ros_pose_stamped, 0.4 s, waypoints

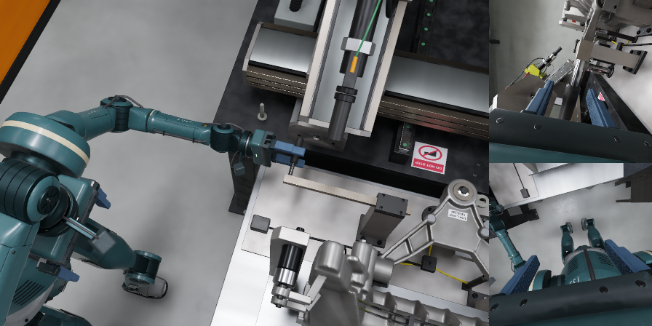R 286 36 1385, 0 0 -100, 0 -100 0, 110. L 551 435 1008, 100 -3 7, 7 -1 -100, 55. Camera 607 -73 2095, -16 38 -91, 96 29 -4
right_pose: {position: {x: 0.2864, y: 0.0365, z: 1.3847}, orientation: {x: -1.000, y: 0.001, z: 0.000, w: 0.001}}
right_gripper: {position: 0.1100}
left_pose: {position: {x: 0.5514, y: 0.4353, z: 1.0080}, orientation: {x: -0.477, y: 0.489, z: -0.527, w: 0.505}}
left_gripper: {position: 0.0554}

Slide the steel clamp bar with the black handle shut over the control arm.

right_pose: {position: {x: 0.2863, y: 0.0365, z: 1.3847}, orientation: {x: -1.000, y: 0.001, z: 0.000, w: 0.001}}
left_pose: {position: {x: 0.5517, y: 0.4353, z: 1.0073}, orientation: {x: -0.474, y: 0.494, z: -0.527, w: 0.504}}
left_gripper: {position: 0.0432}
